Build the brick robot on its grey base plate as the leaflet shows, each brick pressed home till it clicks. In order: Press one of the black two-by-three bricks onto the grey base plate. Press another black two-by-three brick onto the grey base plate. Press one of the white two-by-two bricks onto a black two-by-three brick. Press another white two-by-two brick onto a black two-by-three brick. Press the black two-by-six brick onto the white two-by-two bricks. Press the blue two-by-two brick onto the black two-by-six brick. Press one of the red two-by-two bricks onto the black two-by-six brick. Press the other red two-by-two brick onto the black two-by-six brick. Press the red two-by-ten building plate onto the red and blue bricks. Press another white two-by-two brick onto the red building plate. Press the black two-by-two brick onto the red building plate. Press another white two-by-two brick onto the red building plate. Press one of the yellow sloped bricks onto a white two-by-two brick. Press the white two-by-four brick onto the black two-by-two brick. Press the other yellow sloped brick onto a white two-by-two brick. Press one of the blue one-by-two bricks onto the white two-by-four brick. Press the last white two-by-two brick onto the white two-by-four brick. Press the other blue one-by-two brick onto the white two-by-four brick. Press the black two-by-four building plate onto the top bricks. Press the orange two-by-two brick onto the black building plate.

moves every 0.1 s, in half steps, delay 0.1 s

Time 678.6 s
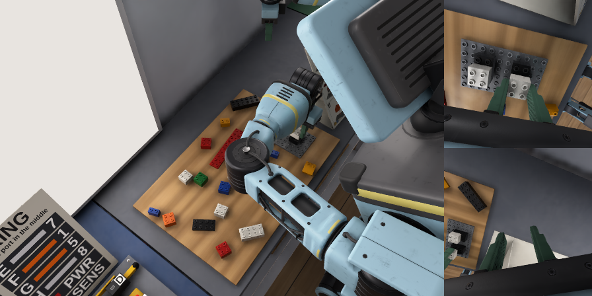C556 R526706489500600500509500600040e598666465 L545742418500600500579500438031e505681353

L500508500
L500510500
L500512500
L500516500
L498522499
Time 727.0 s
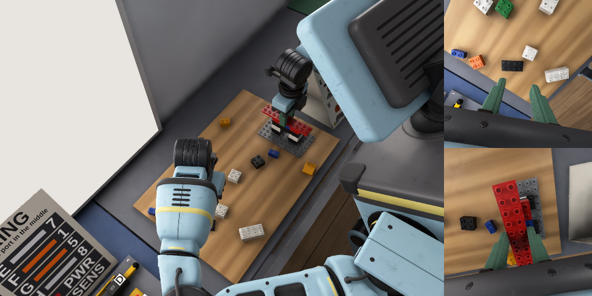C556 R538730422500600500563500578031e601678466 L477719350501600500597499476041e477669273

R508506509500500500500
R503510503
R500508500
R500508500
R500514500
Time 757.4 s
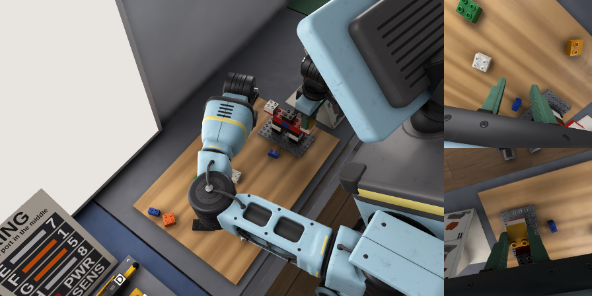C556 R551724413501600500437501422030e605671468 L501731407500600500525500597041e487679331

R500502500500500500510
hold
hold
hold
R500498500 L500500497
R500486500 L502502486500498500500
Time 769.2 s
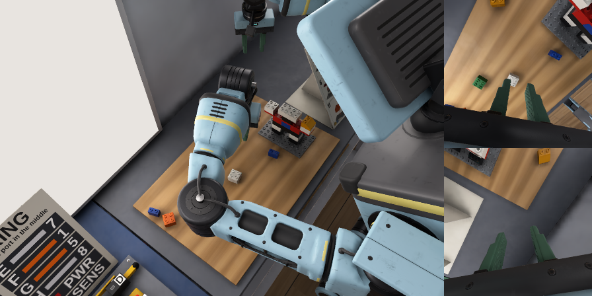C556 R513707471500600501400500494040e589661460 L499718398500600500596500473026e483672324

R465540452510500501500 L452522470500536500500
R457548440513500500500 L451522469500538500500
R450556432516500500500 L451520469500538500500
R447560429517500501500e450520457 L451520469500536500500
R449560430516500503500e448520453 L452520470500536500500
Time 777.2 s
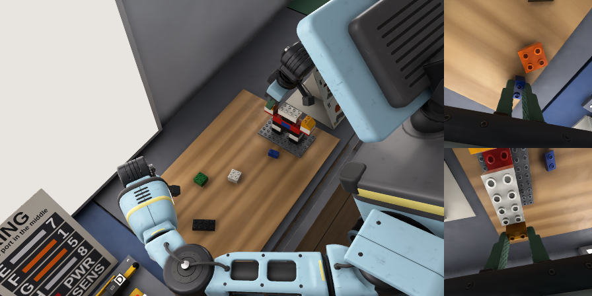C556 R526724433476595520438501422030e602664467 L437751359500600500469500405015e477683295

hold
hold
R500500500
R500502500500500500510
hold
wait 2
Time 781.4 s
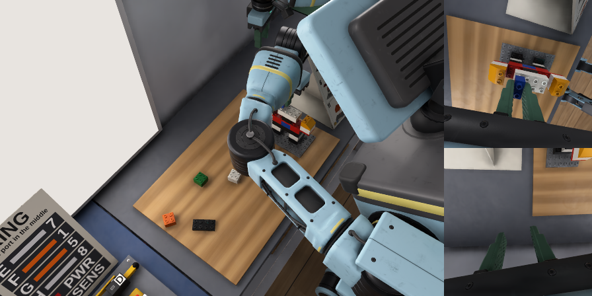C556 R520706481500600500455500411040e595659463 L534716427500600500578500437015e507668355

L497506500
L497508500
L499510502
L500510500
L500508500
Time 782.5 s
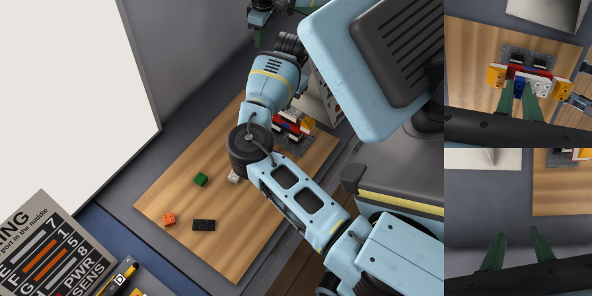C556 R520706481500600500455500411040e595659463 L534719427500600501578500438015e506670355

L500504500
L500496500
L500494500
hold
hold
hold
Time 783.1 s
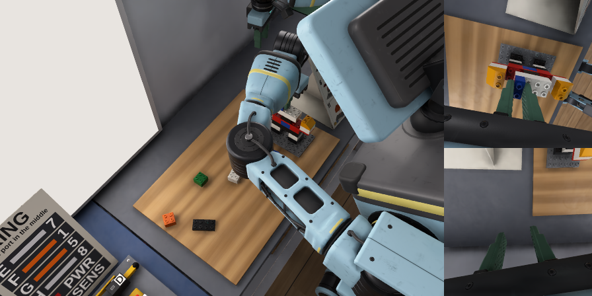C556 R520706481500600500455500411040e595659463 L534719427500600500578500438015e506670355

L500500500
L500502500500500500510
hold
L500502500
hold
L500498500
L500486500
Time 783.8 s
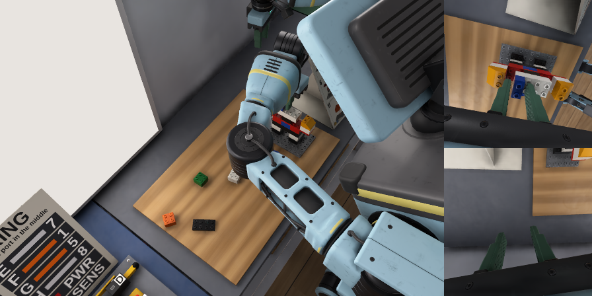C556 R520706481500600500455500411040e595659463 L534719427500600500578500438025e506670355

R500500497 L500472497
R496504486 L495456488
R492512472 L489444472500498500517
R488520453e496500499 L481456445498496499500
R482526435 L472476421498494499500
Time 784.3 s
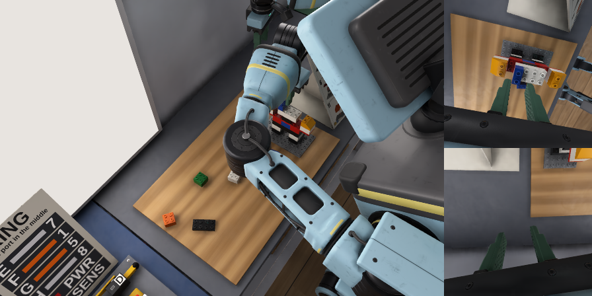C556 R519707478500600500455500411040e595660463 L533710424500600501578500438025e504665353

R476532420 L467500409500494500500
R476540411 L468520408498494499500
R474538407 L470526409498496499500
R475538406e472514484 L469528410498496499500
R475538403e466508479 L468530408498494499500
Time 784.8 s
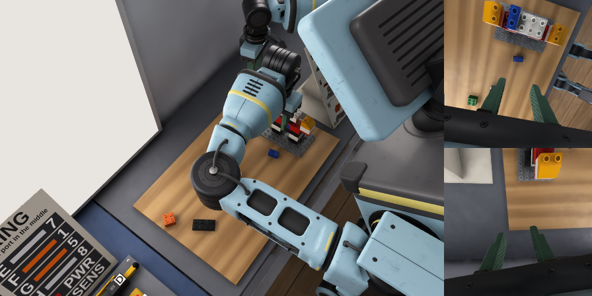C556 R514717456500600500455500411040e591663461 L524710400500600501581500442042e487666333

R475538406 L468528408498494499500
R474536404 L467526409500496500500
R475542406 L468532408497496500500
R475538406 L470530409497494500500
R475538406e457516458 L469528410498494499500
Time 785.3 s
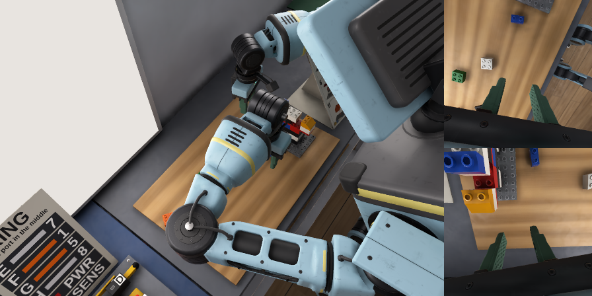C556 R507727429500600500455500411040e580668453 L516718375500600501584500446042e477673308

R475540406e454516453 L469528410500496500500e492506396
R475538406e453520447 L470528409500496500500
R475538406e459524444 L469526410498494499500
R476536408e461522441 L469526413497494500500
R479534419e464520443 L472526419
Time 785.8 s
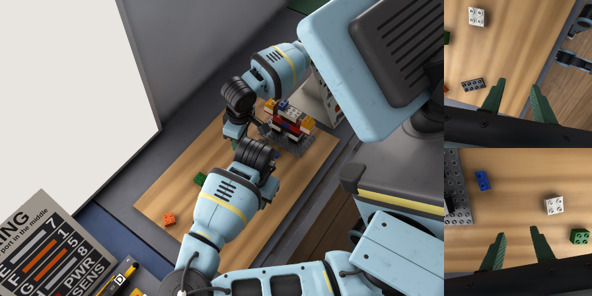C556 R500738403500600500455500411040e568673439 L507725350500600501587500450042e476675279

R483530433 L476524427500496500500
R488520453 L481516445
R490512468 L486510464500498500500
R495506485 L493506484
R498504496
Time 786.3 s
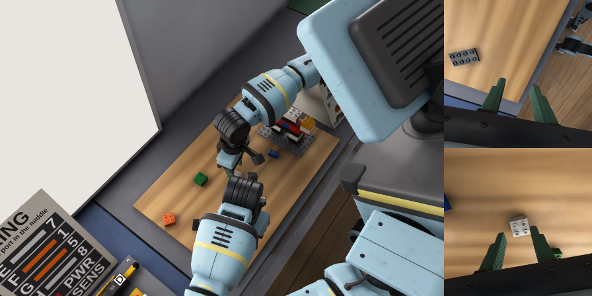C556 R496745386500600500455500411040e561678427 L501731332500600501588500453042e482676258

L500500500
hold
hold
R501508498
R503516500500498500500
R503524500
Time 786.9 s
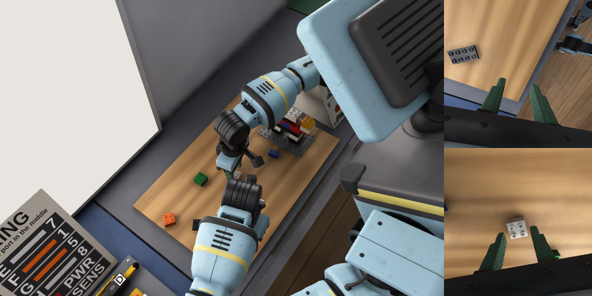C556 R496747386500600500455500411040e561679426 L501731332500600500588500453042e483676257

R500526500
R500522500
R500514500
R500506500
hold
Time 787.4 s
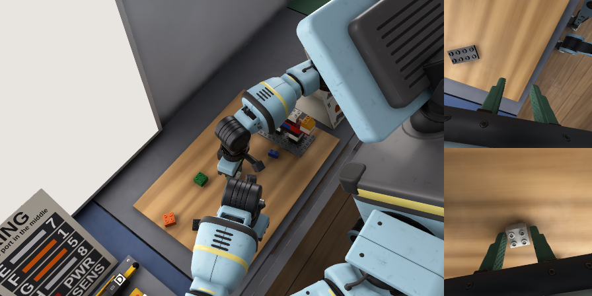C556 R496752386500600500456500410040e561682425 L501731332500600500588500453042e483676257

hold
R500500500500500500460
hold
hold
hold
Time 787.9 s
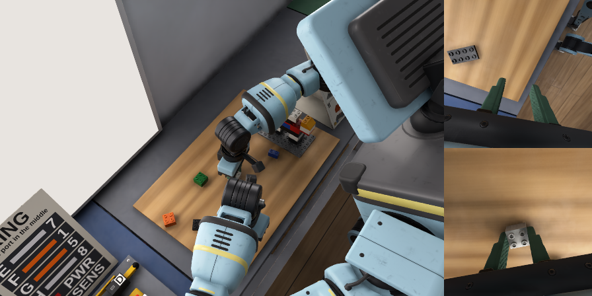C556 R496752386500600500456500410030e561682425 L501731332500600500588500453042e483676257

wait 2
R502486501
R503468503
R514450512500502500500e508466525
R527436523498506499500e516458543
R541430538498508499500e530458560
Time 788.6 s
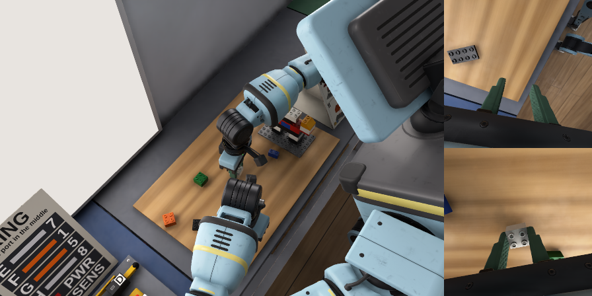C556 R499742388500600500454500411030e563675431 L501731332500600500588500453042e483676257

R554428548500508500500e543458570
R564430554500508500500e551458572
R567434557500510497500e561462570
R567438557500510497500e562464563
R566440559500510497500e566464559
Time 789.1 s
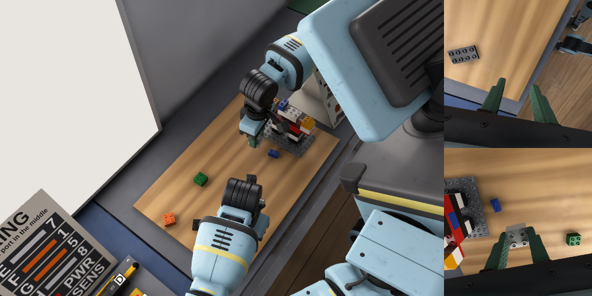C556 R514724402499600500447500415030e574666447 L501731332500600500588500453042e483675257

R569442561500510497500
R567442560500508500500
R569454558498508499500
R562466553500508497500
R546492539501506498500e553490527
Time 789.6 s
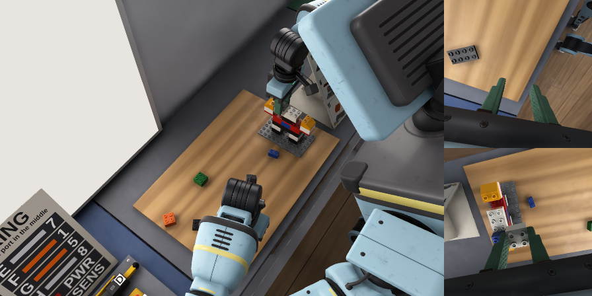C556 R533710418500600500440499420030e594659462 L501731332500600500588500453042e483675257

R528512526500504500500
R512520513
R505516504
R502510501
R500504500500502500500
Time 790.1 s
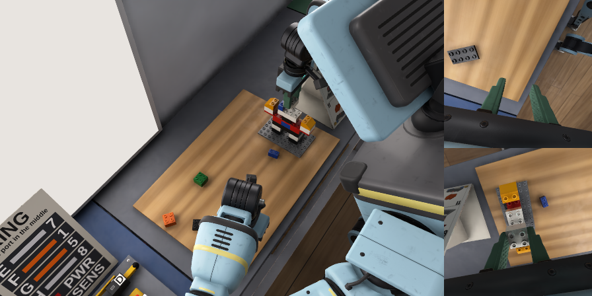C556 R539713423500600500438500422030e602659466 L501731332500600500588500453042e483675257

hold
hold
R500504500501500498500
R503510500
R503516500
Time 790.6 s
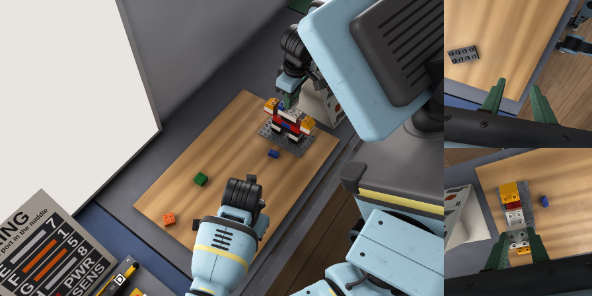C556 R539714423501600500437501422030e602659466 L501731332500600500588500453042e483675257

R503522500
R500520500
R499518502
R499512502
R499510502
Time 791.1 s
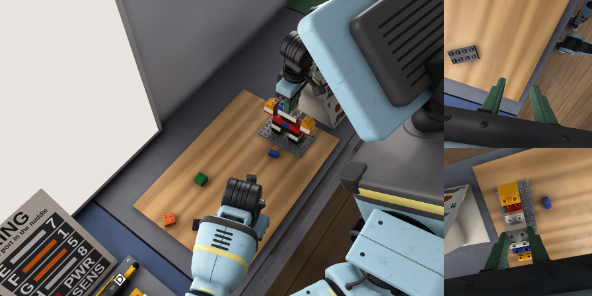C556 R539719423501600500437501422030e602662467 L501731332500600500588500453042e483675257

R500512500
R500514500
R500520500 L500500500
R500522500
R500520500
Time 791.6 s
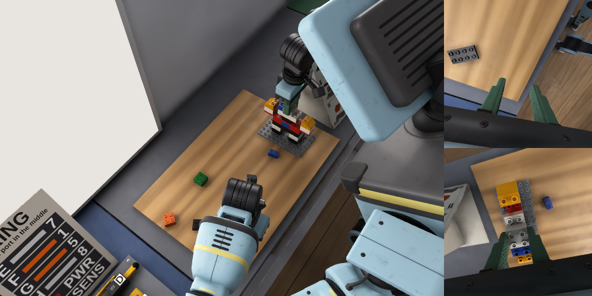C556 R539720423500600500437501422030e602663467 L501731332500600500588500453042e483675257

R500518500
R500508500
R500496500
R500494500
hold
hold
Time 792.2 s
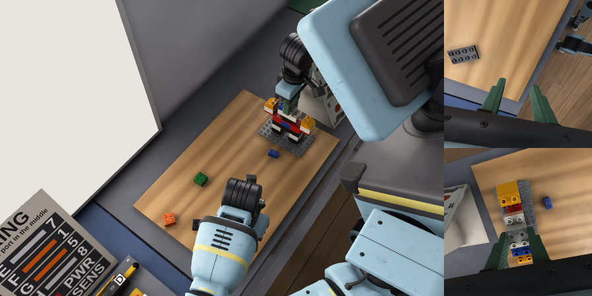C556 R539720423501600500437501422030e602663467 L501731332500600500588500453042e483675257

hold
R500500500
R500504500500500500510
hold
hold
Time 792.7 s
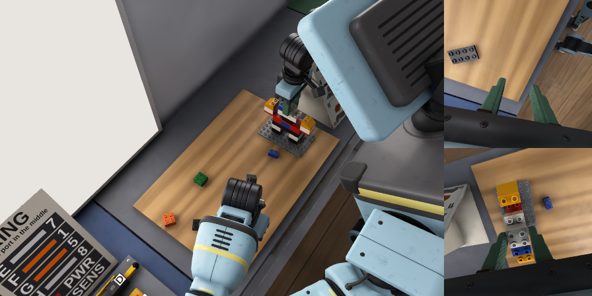C556 R539720423501600500437500422040e602663467 L501731332500600500588500453042e483675257

hold
R500498500 L500500503
R500484500 L505502512
R500468503 L509506526501500498500
R499448510e507466501 L516510545505500497500
R497432521 L522512563508500496500
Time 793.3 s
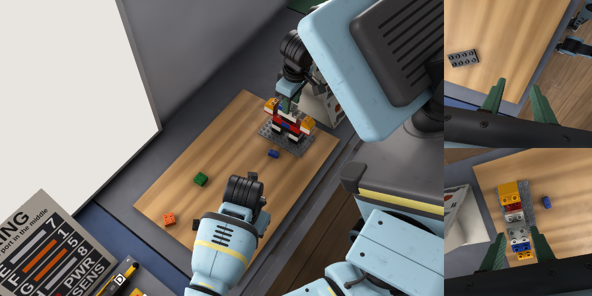C556 R539715423501600500437501422040e603660467 L502732336501600501588500453042e481677263

R494430547 L528514579508500496500
R490442573 L530516588510500495500
R489472593 L533518591511500493500e489520580
R487494605 L534516592512500495500e494516581
R487512607 L533516591511500496500
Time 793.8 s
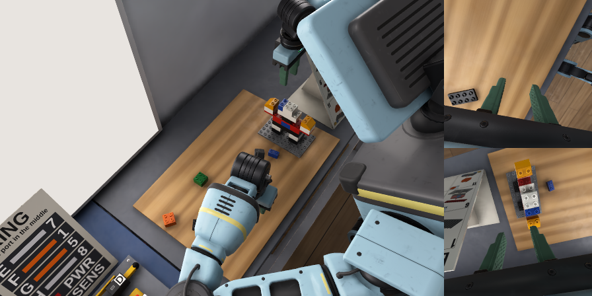C556 R536701442501600500437500422040e608656468 L510736359506599510588500453042e477683285

R487518605 L533516591510500495500
R488518595502500501500 L532516592511500493500
R490516583 L531516590512500495500
R491512566e496500499 L533516591512500495500
R494508544 L531516590511500496500
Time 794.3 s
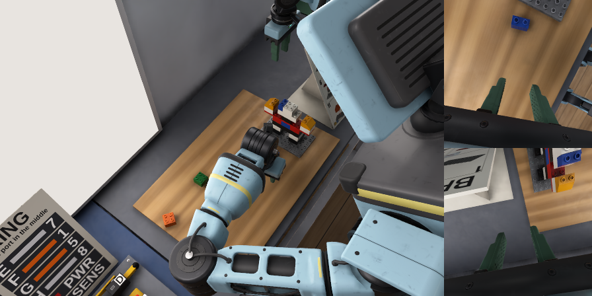C556 R533705466501600500437500422040e609659469 L518740382510598519588500453042e479689303

R497502521 L528514579510500498500
L522512566508500496500e518508550
L515508547508500496500
R498500499 L510504532
L505502515
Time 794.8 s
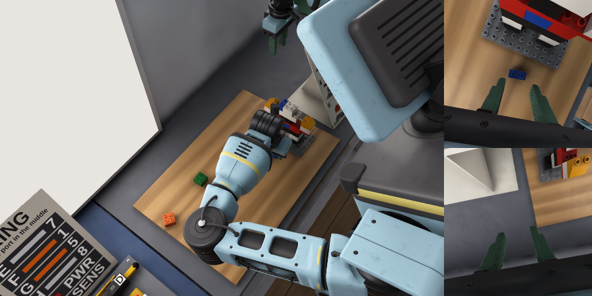C556 R532706472500600500437500422040e609659469 L525744402514595526588500453042e484693318

hold
hold
hold
hold
L500510500500498500500
L498518499
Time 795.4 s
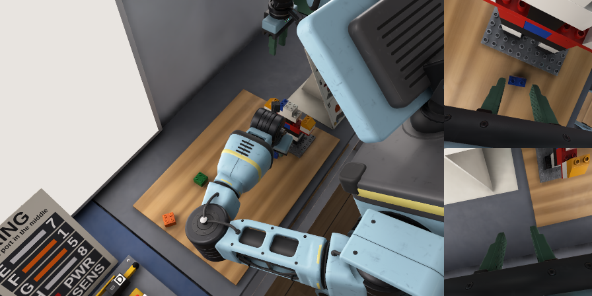C556 R532706472500600500437500422040e609659469 L526744404514595527588500453042e485693320

L498522499
L497524500
L500520500
L502512501
L500506500
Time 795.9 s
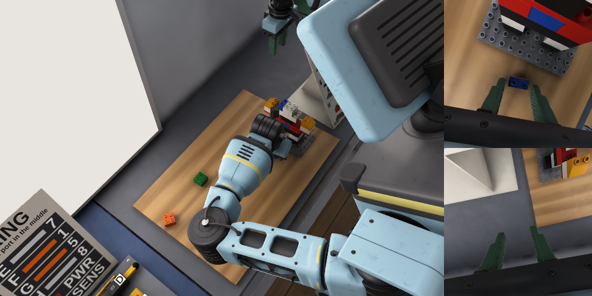C556 R532706472500600500437500422040e609659469 L526750404514595527589500454042e486696319

L500502500
hold
hold
L500500500500500500460
L500500500500500500460
L500500500500500500465
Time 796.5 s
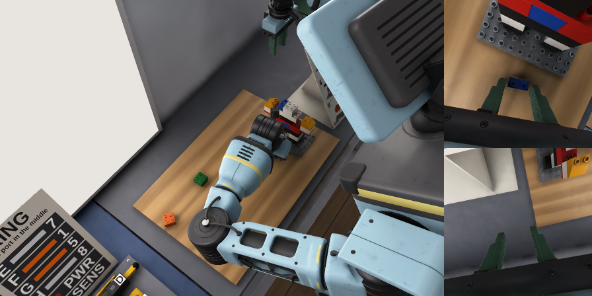C556 R532706472500600500437500422040e609659469 L526750404514595527589500454031e486696319

hold
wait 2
L500486500
L500470500500498500500
L499462502500490500500
L499458502500480500500
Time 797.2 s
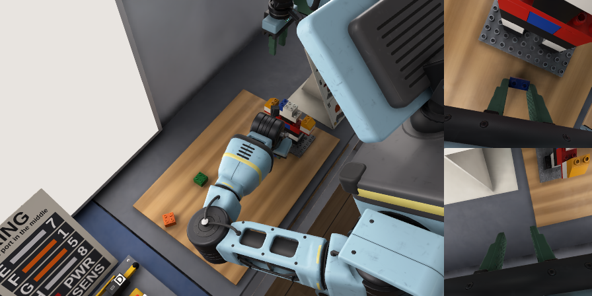C556 R532706472500600500437500422040e609659469 L526747404514595528589500454031e485695319

L497454500500472500500
L496450502500466500500
L499450502500464500500
L500450503500466500500
L503452505500466500500
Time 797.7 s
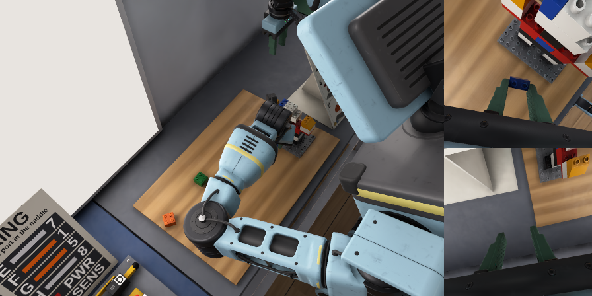C556 R532706472500600500437500422040e609659469 L525734404506595531598500480031e484690321

L505452507500464500500
L506452508498464499500e505468528
L509452511500466500500
L514454512499464502500
L520458514499464502500
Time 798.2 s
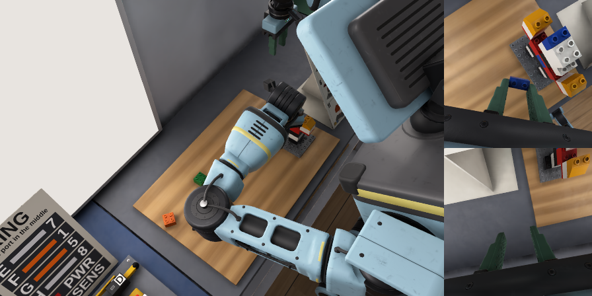C556 R532706472500600500437500422040e609659469 L527719406495595531599500517031e486681329

L523462517500466500500
L527466520500464500500
L530472523500464500500
L533480526500466500500
L535484527500464503500e538468551
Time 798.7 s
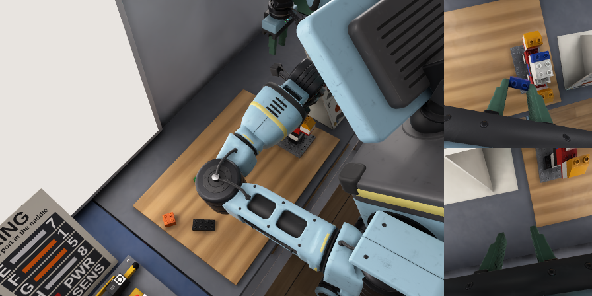C556 R532706472500600500437500422040e609659469 L533711411486595527589500546031e492676339

L536486525500464503500e536454544
L535494524500468500500e536458538
L532502522501470498500e536466535
L520512514500478500500e525484524
L509512508500486500500
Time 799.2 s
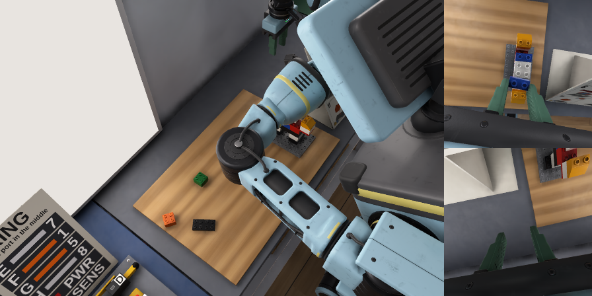C556 R532706472500600500437500422040e609659469 L543708418478595521569500572031e502667351

L504510501501490498500
L503510500500494500500
L500506500500498500500
L500502500500498500500
hold
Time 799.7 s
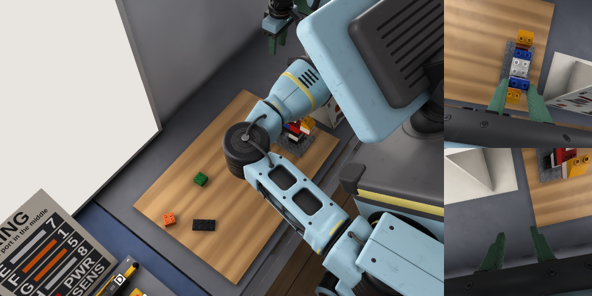C556 R532706472500600500437500422040e609659469 L544711419476595519563500578031e504667353

hold
L498504499
L500510497501500498500
L500518497
L498522499
